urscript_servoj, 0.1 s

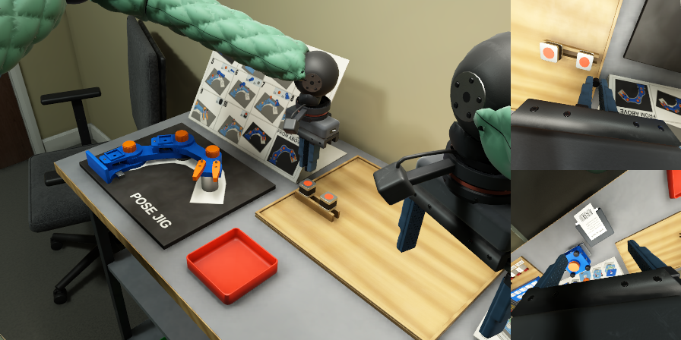R joints 112 71 -86 132 -69 103 -99, 526 -332 299, 0 0 -100, 32 95 0, 110. L joints 110 30 -120 96 106 -70 57, 822 100 83, 0 0 -100, 2 100 0, 13. Torso joints 608. Base. Camera 160 -435 663, 56 59 -58, 73 -68 1
servoj([1.9469, 1.2449, -1.5069, 2.2967, -1.2040, 1.7982, -1.7230]) # right
rq_move(0) # right
servoj([1.9262, 0.5236, -2.0896, 1.6699, 1.8517, -1.2136, 1.0015]) # left
rq_move(225) # left
set_torso([0.608])
set_base([0.000, 0.000, 0.0000])

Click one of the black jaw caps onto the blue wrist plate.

servoj([1.9470, 1.2433, -1.5070, 2.2965, -1.2040, 1.7984, -1.7217]) # right
servoj([1.9778, 0.6002, -2.0771, 1.7567, 1.8555, -1.2531, 0.9721]) # left
rq_move(255) # left
set_base([0.000, 0.000, -0.0002])
